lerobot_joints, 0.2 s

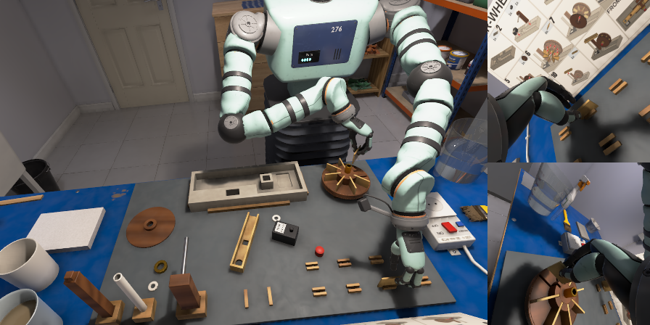R joints 55 25 -68 126 55 -96 79, 327 68 127, 3 4 -100, 64 76 5, 0, tips 13 35 104, 17 47 105, 3 47 105. L joints 86 11 -94 33 80 -50 71, 682 25 70, -1 -1 -100, -100 0 1, 16, tips 13 -25 105, 18 -54 106, 3 -54 105. Torso joints 253. Base. Camera 934 -287 650, -75 1 -66, 7 99 -7
{"right_j1.pos": 55.3, "right_j2.pos": 24.7, "right_j3.pos": -68.1, "right_j4.pos": 125.8, "right_j5.pos": 54.9, "right_j6.pos": -96.2, "right_j7.pos": 78.9, "right_grip.pos": 0, "right_thumb_x.pos": 12.6, "right_thumb_y.pos": 34.8, "right_thumb_z.pos": 104.3, "right_index_x.pos": 17.0, "right_index_y.pos": 46.7, "right_index_z.pos": 105.1, "right_middle_x.pos": 3.4, "right_middle_y.pos": 46.6, "right_middle_z.pos": 105.3, "left_j1.pos": 85.5, "left_j2.pos": 10.8, "left_j3.pos": -93.5, "left_j4.pos": 32.9, "left_j5.pos": 80.3, "left_j6.pos": -50.1, "left_j7.pos": 70.6, "left_grip.pos": 19, "left_thumb_x.pos": 13.1, "left_thumb_y.pos": -25.5, "left_thumb_z.pos": 104.8, "left_index_x.pos": 18.0, "left_index_y.pos": -53.9, "left_index_z.pos": 105.8, "left_middle_x.pos": 3.2, "left_middle_y.pos": -53.6, "left_middle_z.pos": 105.2, "t1.pos": 252.8, "forward.pos": 0.0, "left.pos": 0.0, "turn_left.pos": 0.0}

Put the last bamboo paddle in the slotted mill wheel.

{"right_j1.pos": 55.1, "right_j2.pos": 24.9, "right_j3.pos": -68.2, "right_j4.pos": 125.8, "right_j5.pos": 54.7, "right_j6.pos": -95.8, "right_j7.pos": 78.6, "right_grip.pos": 0, "right_thumb_x.pos": 13.7, "right_thumb_y.pos": 46.4, "right_thumb_z.pos": 99.8, "right_index_x.pos": 16.7, "right_index_y.pos": 38.9, "right_index_z.pos": 102.0, "right_middle_x.pos": 3.6, "right_middle_y.pos": 43.3, "right_middle_z.pos": 103.9, "left_j1.pos": 85.4, "left_j2.pos": 10.4, "left_j3.pos": -93.7, "left_j4.pos": 32.5, "left_j5.pos": 79.8, "left_j6.pos": -49.8, "left_j7.pos": 70.8, "left_grip.pos": 19, "left_thumb_x.pos": 13.2, "left_thumb_y.pos": -25.8, "left_thumb_z.pos": 104.8, "left_index_x.pos": 18.0, "left_index_y.pos": -53.9, "left_index_z.pos": 105.8, "left_middle_x.pos": 3.2, "left_middle_y.pos": -52.8, "left_middle_z.pos": 105.4, "t1.pos": 252.8, "forward.pos": 0.1, "left.pos": 0.1, "turn_left.pos": 0.0}
